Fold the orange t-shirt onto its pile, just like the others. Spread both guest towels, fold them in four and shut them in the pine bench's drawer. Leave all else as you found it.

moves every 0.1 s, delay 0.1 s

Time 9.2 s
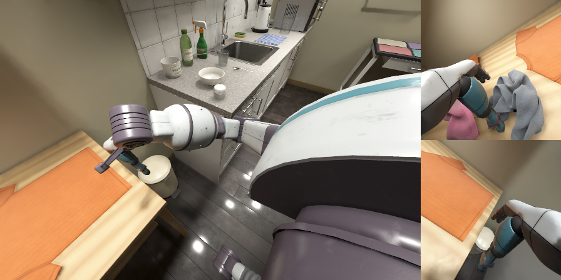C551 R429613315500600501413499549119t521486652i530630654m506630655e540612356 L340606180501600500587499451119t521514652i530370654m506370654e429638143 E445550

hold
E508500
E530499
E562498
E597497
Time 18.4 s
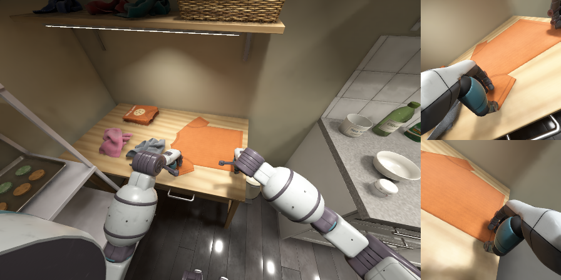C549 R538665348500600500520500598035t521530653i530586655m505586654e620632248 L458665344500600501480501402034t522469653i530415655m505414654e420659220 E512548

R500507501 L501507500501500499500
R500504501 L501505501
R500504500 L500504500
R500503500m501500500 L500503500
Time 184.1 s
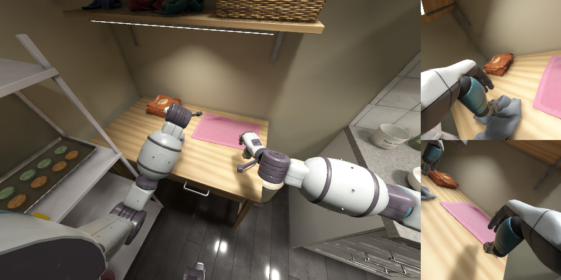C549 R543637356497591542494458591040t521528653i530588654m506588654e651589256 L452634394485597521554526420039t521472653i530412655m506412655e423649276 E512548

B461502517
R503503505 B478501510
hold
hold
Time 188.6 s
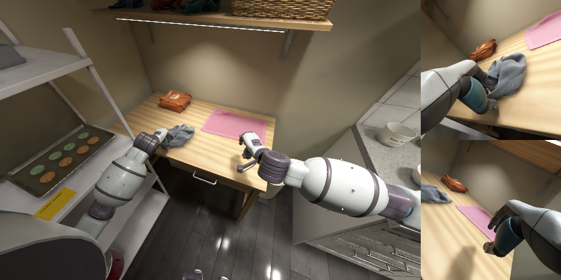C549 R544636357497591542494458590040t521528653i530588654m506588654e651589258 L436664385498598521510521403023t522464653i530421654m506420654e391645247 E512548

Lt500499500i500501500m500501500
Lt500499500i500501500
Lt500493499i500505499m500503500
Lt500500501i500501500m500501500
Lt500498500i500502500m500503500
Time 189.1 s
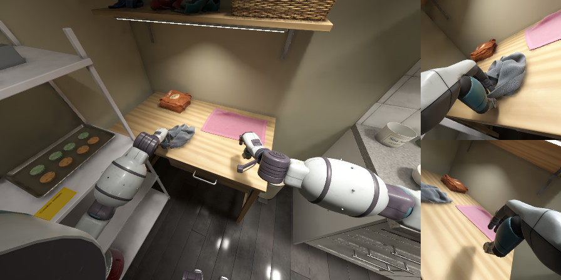C549 R544636357497591542494458590040t521528653i530588654m506588654e651589257 L436664385498598521510521403016t522460653i530424654m506423654e391645247 E512548

Lt500495499i500503499m500502500
Lt501485495i500510497m500505498
Lt500501500i500499500m500499500
Lt500498500i500501500m500501500
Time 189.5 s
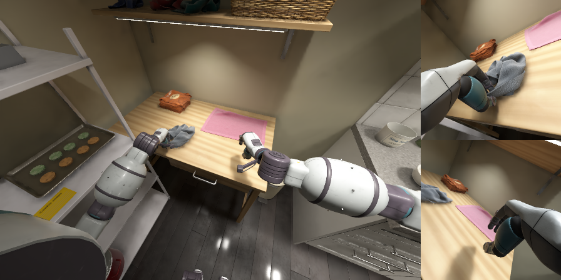C549 R544636357497591542494458590040t521528653i530588654m506588654e651589257 L436664385498598521510521403005t522453651i530429653m506426654e391645247 E512548

Lt501490497i500506498m500503499
Lt502478492i500514495m501508497
hold
Lt502481492i499514495m500505498
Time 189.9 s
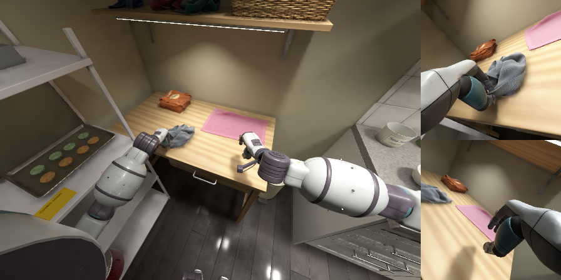C549 R544636357497591542494458590040t521528653i530588654m506588654e651589257 L436664385498598521510521403000t522450651i530430653m506430652e391645247 E512548

Lt502480492m500504499
Li499515495
Lm500504499
Lt503479491i500516494m500505498
Lt503478491i500516494
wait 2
Li499517494
hold
Lt503477491m501504499
Li500517493m501505499
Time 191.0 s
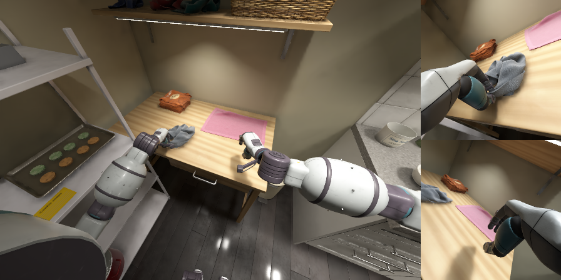C549 R544636357497591542494458590040t521528653i530588654m506588654e651589257 L436664385498598521510521403000t522450651i529431654m506434652e391645247 E512548

hold
L501497501t503476490
L504485506501501500500i500518493
L508471513503502500500
L511463517505502500500m500506497
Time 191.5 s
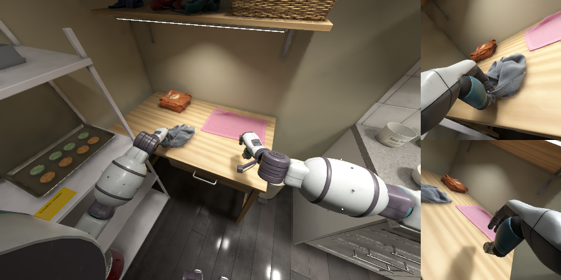C549 R544636357497591542494458590040t521528653i530588654m506588654e651589257 L436663386498598521509521403000t522450652i530431654m506434653e391645249 E512548

L512463516505502500500
L512463515505502500500t502476490
L512462515505502500500
L513463514505503500500
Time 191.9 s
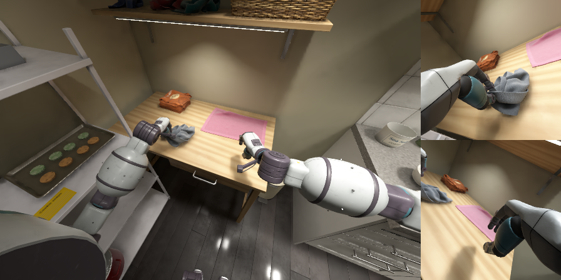C549 R544636357497591542494458590040t521528653i530588654m506588654e651589257 L441647393499596528506528404000t522450652i532431655m506435653e392644257 E512548

L513464513505503500500e501494522
L513464511505502500500e502493522
L513464510505502500500t502476490
L513463509506502500500
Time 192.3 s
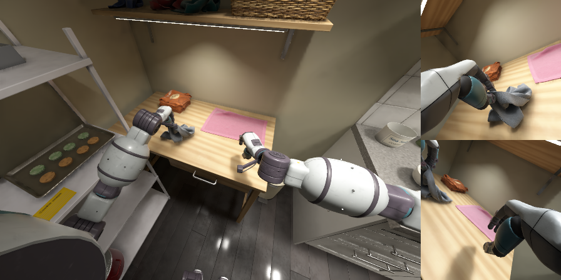C549 R544636357497591542494458590040t521528653i530588654m506588654e651589257 L446633398500594534503534406000t522450652i532431655m506435653e393642266 E512548

L513464508505502500500
L513464507505502500500
L513464506505502500500
L513465503505503500500
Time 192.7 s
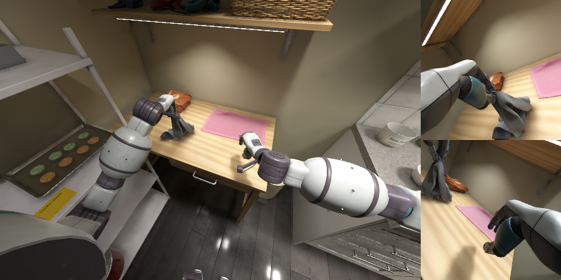C549 R544636357497591542494458590040t521528653i530588654m506588654e651589257 L451619402500591541501541409000t522449652i532431655m506435653e396639275 E512548

L513464502505503500500
L513465501505502500500
L513465500504502500500
L514465499504503499500
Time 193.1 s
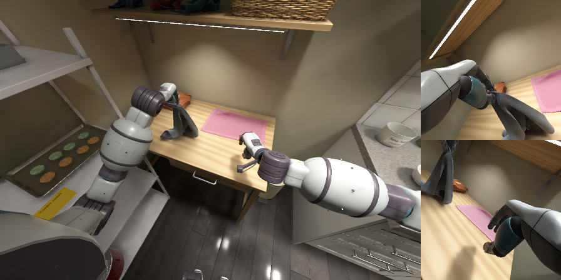C549 R544636357497591542494458590040t521528653i530588654m506588654e651589257 L456604403502588547497547412000t522449652i532431655m506435653e398637282 E512548

L515465499504503499500
L516466499504503499500e505490521
L516465498504503500500e506488522
L516466497504503500500e508489521
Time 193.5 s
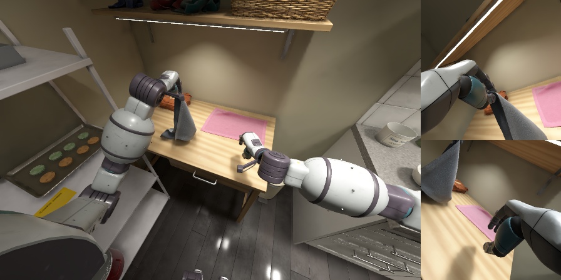C549 R544636357497591542494458590040t521528653i530588654m506588654e651589257 L463588403504585552494553415000t522449652i532431655m506435653e401633290 E512548

L517465497504503499500e511489521
L518467497503503499500
L519466497504503499500
L519466496504503499500
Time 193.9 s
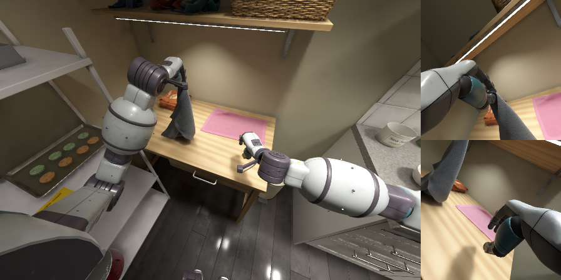C549 R544636356497591542494458590040t521528653i530588654m506588654e651589257 L470574402507582556491557418000t522449652i532431655m506435653e405629299 E512548

L519467496504503499500
L520466495504503500500
L521467495504503500500
L521466495504503499500i497519492
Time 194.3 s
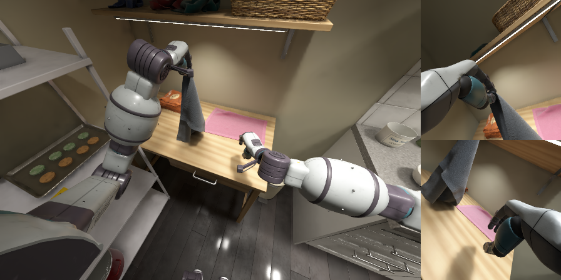C549 R544636356497591542494458590040t521528653i530588654m506588654e651589257 L478560401510579560488561422000t522449652i532431655m506435653e410624308 E512548

L522467494504503499500
L522467494504503499500
L520470494504502500500
L513480496
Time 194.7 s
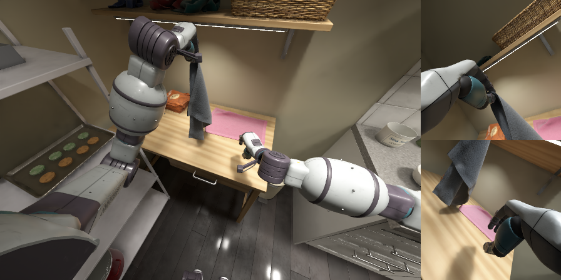C549 R544636356497591542494458590040t521528653i530588654m506588654e651589257 L487546399513576564486566426000t521449652i529430655m506435652e417618316 E512548

L505492498501501500500
hold
hold
hold
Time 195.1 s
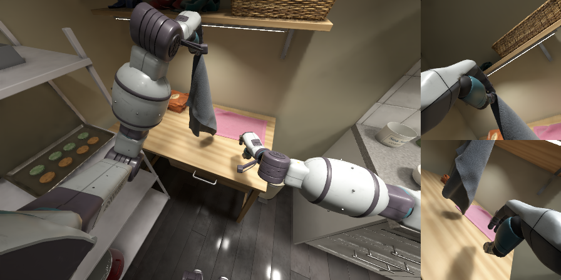C549 R543636356497591542494458590040t521528653i530588654m506588654e651589257 L490541398513574566485567427000t521449652i529430655m506435652e420615320 E512548

hold
hold
hold
hold
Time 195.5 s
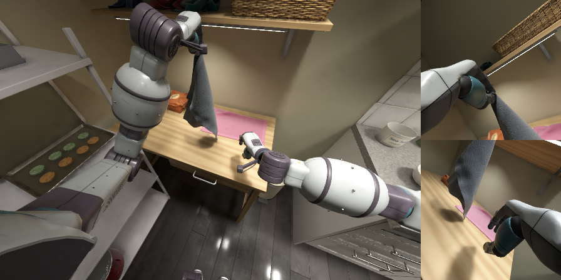C549 R543636356497591542494458590040t521528653i530588654m506588654e651589257 L490541398514574566485567428000t521449652i529430655m506435652e420615319 E512548

hold
hold
hold
hold
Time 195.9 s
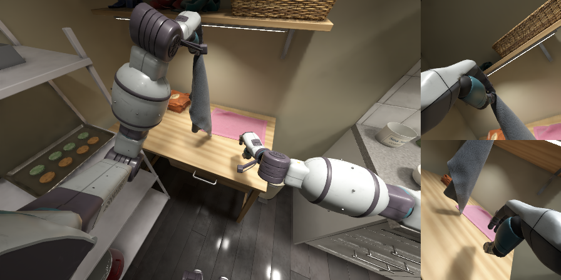C549 R544636356497591542494458590040t521528653i530588654m506588654e651589257 L490541398514574566485567428000t521449652i529430655m506435652e420615319 E512548

hold
hold
hold
hold
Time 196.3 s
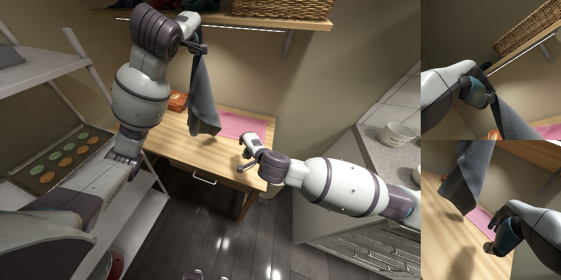C549 R544636356497591542494458590040t521528653i530588654m506588654e651589257 L490541398514574566485567427000t521449652i529430655m506435652e420615319 E512548

hold
hold
hold
hold
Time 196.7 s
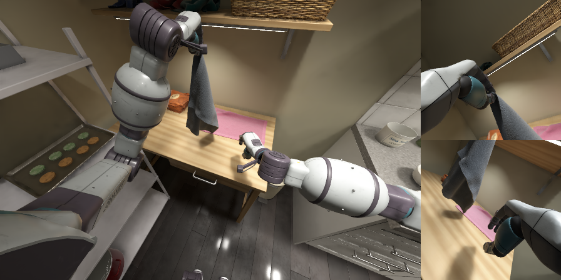C549 R544636356497591542494458590040t521528653i530588654m506588654e651589257 L490541398514574566485567427000t521449652i529430655m506435652e420615319 E512548

hold
hold
hold
hold
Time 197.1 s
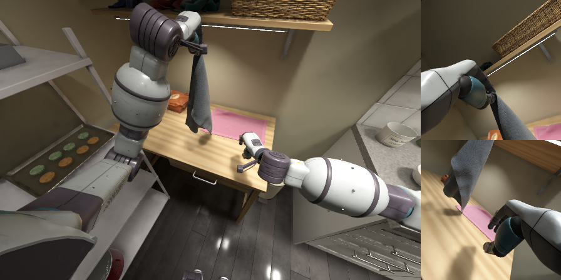C549 R544636356497591542494458590040t521528653i530588654m506588654e651589257 L490541398514574566485567428000t521449652i529430655m506435652e420615319 E512548

hold
hold
hold
hold
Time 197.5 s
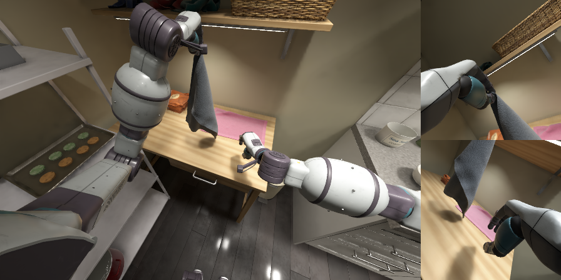C549 R544636356497591542494458590040t521528653i530588654m506588654e651589257 L490541398514574566485567427000t521449652i529430655m506435652e420615319 E512548

hold
hold
hold
hold
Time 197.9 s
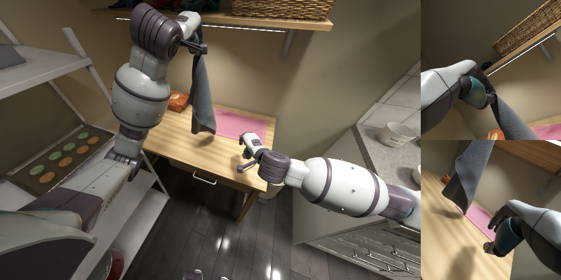C549 R544636356497591542494458590040t521528653i530588654m506588654e651589257 L490541398514574566485567427000t521449652i529430655m506435652e420615319 E512548

hold
hold
hold
hold
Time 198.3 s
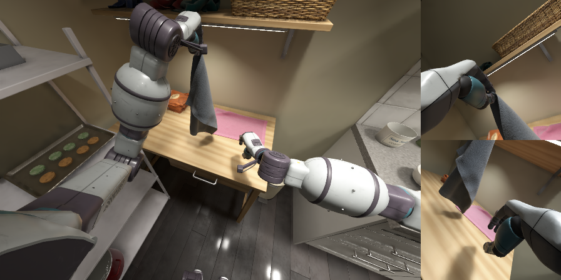C549 R544636356497591542494458590040t521528653i530588654m506588654e651589257 L490541398514574566485567427000t521449652i529430655m506435652e420615319 E512548

hold
hold
hold
hold
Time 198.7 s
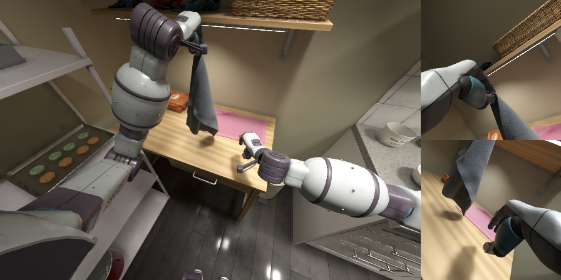C549 R544636356497591542494458590040t521528653i530588654m506588654e651589257 L490541398514574566485567427000t521449652i529430655m506435652e420615319 E512548

hold
hold
hold
hold
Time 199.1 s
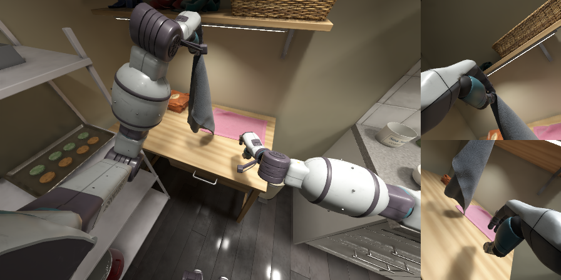C549 R544636356497591542494458590040t521528653i530588654m506588654e651589257 L490541398514574566485567427000t521449652i529430655m506435652e420615319 E512548

hold
hold
hold
hold
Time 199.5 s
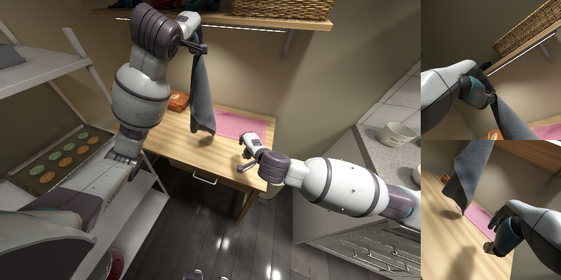C549 R544636356497591542494458590040t521528653i530588654m506588654e651589257 L490541398514574566485567427000t521449652i529430655m506435652e420615319 E512548

hold
hold
hold
hold
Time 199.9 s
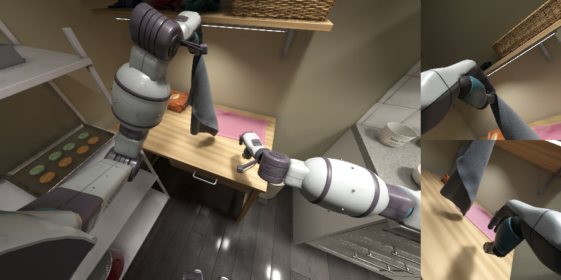C549 R544636356497591542494458590040t521528653i530588654m506588654e651589257 L490541398514574566485567427000t521449652i529430655m506435652e420615319 E512548

hold
hold
hold
hold
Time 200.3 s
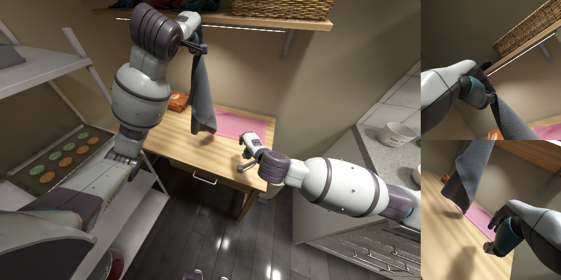C549 R544636356497591542494458590040t521528653i530588654m506588654e651589257 L490541398514574566485567428000t521449652i529430655m506435652e420615319 E512548

hold
hold
hold
hold
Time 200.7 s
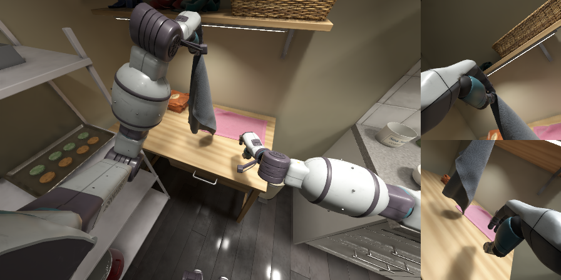C549 R544636356497591542494458590040t521528653i530588654m506588654e651589257 L490541398514574566485567427000t521449652i529430655m506435652e420615319 E512548

hold
hold
hold
hold
